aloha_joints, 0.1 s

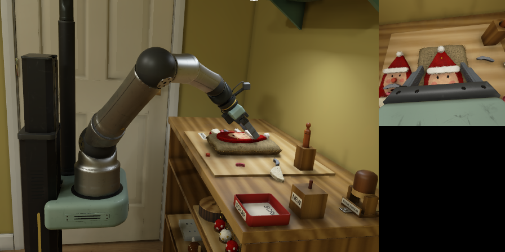R joints -114 -46 -81 122 -91 54 -106, 568 41 78, 69 0 -73, 0 -100 0, 93. Torso joints 375. Camera 75 -1113 404, 22 94 -25, 98 -21 7
[-1.996, -0.802, -1.410, 2.133, -1.586, 0.940, -1.848, 0.84, 0.375]

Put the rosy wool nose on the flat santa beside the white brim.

[-1.977, -0.793, -1.378, 2.117, -1.548, 0.951, -1.881, 0.91, 0.375]
